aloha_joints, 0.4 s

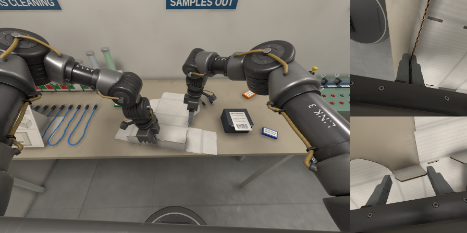R joints 96 -3 -120 57 -69 30 69, 593 -63 61, -14 4 -99, -98 14 15, 70. L joints 100 21 -117 117 -55 -1 85, 439 106 56, -2 -18 -98, 99 -14 1, 2. Torso joints 699. Base. Head 2 49. Camera 124 3 591, 65 2 -76, 4 -100 0
[1.748, 0.362, -2.037, 2.034, -0.958, -0.016, 1.480, 0.02, 1.680, -0.047, -2.095, 0.989, -1.210, 0.522, 1.212, 0.63, 0.699, 0.000, 0.000, 0.000, 0.036, 0.862]

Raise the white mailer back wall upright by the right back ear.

[1.722, 0.358, -2.050, 2.012, -0.950, -0.025, 1.457, 0.00, 1.670, -0.022, -2.061, 1.063, -1.209, 0.463, 1.258, 0.63, 0.698, 0.000, 0.000, 0.001, 0.036, 0.862]
